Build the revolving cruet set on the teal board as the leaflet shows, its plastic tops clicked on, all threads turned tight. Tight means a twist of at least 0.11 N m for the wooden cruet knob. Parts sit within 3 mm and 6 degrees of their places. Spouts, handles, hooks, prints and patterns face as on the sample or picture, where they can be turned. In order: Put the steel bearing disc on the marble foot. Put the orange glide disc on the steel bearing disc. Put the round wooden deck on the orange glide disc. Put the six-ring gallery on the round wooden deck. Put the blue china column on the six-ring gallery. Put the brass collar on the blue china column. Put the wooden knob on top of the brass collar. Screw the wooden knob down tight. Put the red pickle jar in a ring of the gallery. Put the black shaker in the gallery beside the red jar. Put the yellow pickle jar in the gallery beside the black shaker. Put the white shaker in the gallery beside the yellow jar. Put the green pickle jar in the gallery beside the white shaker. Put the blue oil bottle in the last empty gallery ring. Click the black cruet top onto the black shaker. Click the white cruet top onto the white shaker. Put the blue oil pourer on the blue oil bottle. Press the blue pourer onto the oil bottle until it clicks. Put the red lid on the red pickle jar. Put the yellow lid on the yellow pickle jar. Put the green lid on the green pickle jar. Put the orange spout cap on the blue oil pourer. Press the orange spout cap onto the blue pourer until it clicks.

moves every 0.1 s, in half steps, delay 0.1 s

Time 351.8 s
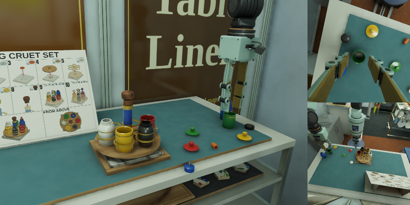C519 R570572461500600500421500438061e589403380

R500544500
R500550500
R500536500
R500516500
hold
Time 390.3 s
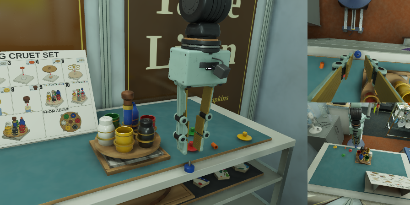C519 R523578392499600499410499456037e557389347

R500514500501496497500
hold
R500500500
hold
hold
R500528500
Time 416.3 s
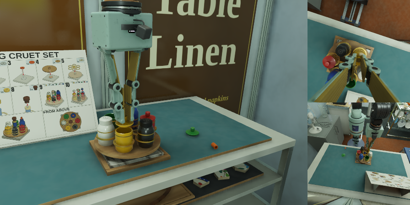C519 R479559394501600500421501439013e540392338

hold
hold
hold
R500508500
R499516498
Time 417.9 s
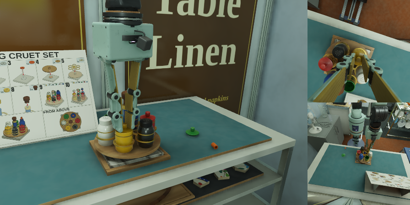C519 R479564394500600501421500439022e539394339

hold
R504468500
R512440503
R542432512
R571454523
R591480534497500499500
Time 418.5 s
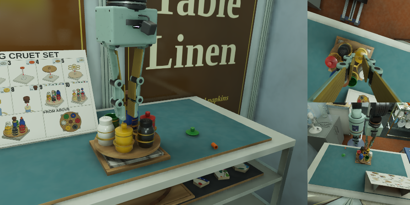C519 R482555395500600501421501439022e545389336

R595498542497500499507
R588522556
R581532565
R572538571
R565542574
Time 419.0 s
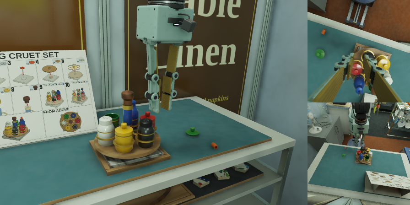C519 R505555407499600500421499438029e557387343

R562544578
R562546578
R562546578
R560548578
R560550576
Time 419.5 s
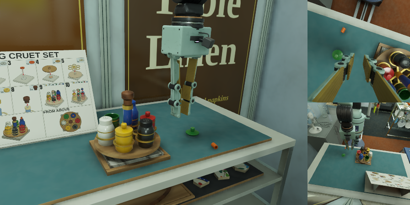C519 R521566427499600499421499438029e562395359

R555550572
R543544553
R526536534
R511522515
R502512505
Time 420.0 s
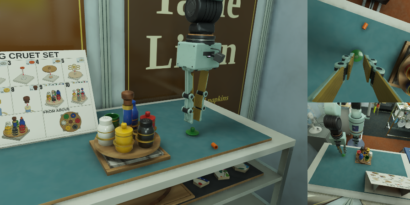C519 R533578442499600498421498438029e566404373

hold
hold
hold
hold
R501520502
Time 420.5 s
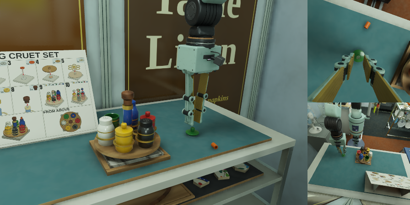C519 R533579443500600500421500438029e565404374

R502538504
R501544502
R500532500
R500514500
hold
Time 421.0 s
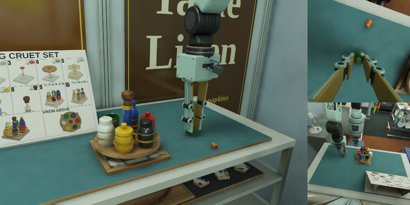C519 R533586443500600500421500438029e564409377

hold
R500500500500500500481
R500500500
hold
hold
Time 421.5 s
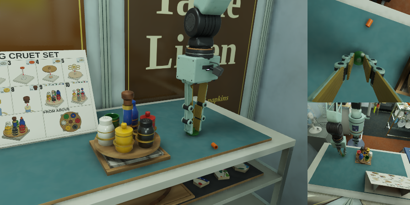C519 R533587443500600500421500438029e564409378

hold
hold
hold
R500500500500500500496
hold
hold
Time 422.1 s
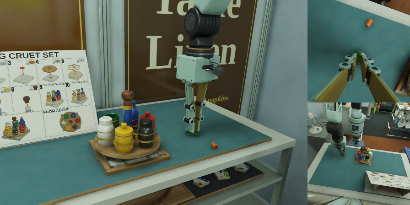C519 R533587443500600500421500438013e564409378

hold
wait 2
R488470499
R474438496
R450416491
R430418489
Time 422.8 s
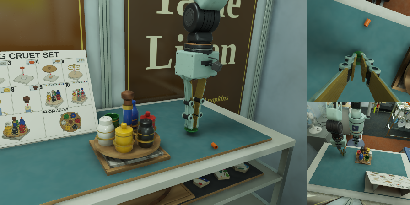C519 R531581443500600500421500439013e564406374

R416422487
R411422486
R412428488
R411428486
R411426486
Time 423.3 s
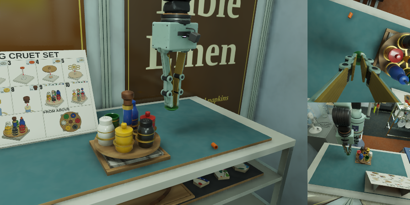C519 R511561439501600501421501439013e557399363

R411428486
R410432483
R408438475
R408448464
R407464453
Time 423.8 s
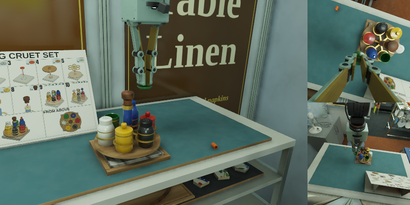C519 R488543435501600500421501439013e549397354

R415498441
R426536436
R448576451
R469596468
R487590486
